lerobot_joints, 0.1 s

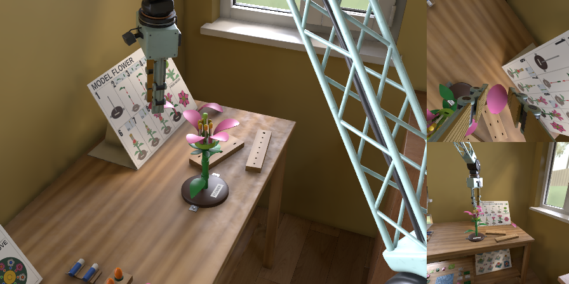R joints 32 35 88 1 50 -74, 772 -453 265, 11 -5 -99, 66 -74 11, 44. Torso joints 31. Base. Camera 181 591 943, 31 -77 -57, -93 -38 1
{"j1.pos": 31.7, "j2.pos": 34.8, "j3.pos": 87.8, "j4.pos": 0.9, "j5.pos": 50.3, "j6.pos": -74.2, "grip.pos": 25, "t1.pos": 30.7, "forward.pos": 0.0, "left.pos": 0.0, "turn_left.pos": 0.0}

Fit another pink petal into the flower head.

{"j1.pos": 33.7, "j2.pos": 30.6, "j3.pos": 92.5, "j4.pos": 16.1, "j5.pos": 50.2, "j6.pos": -78.5, "grip.pos": 20, "t1.pos": 30.6, "forward.pos": 0.0, "left.pos": 0.0, "turn_left.pos": 0.0}
